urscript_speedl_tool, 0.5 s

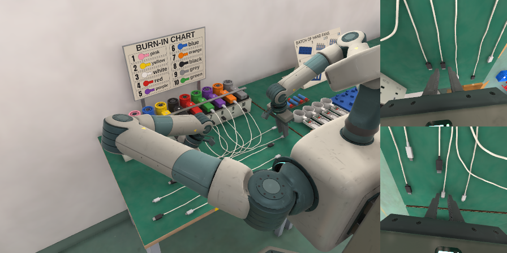R 413 824 965, 30 94 14, -41 0 91, 26. L -110 819 707, -47 85 -24, 44 0 -90, 28. Base. Camera 1657, -3 62 78, 100 5 0

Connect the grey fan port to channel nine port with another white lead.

speedl(in_tool([0.009, -0.002, 0.027, -0.01, -0.09, -0.05]), a=5) # right
rq_move(203) # right
speedl(in_tool([0.021, 0.001, 0.023, 0.01, -0.26, 0.00]), a=5) # left
rq_move(199) # left
set_base([0.000, 0.000, 0.000])
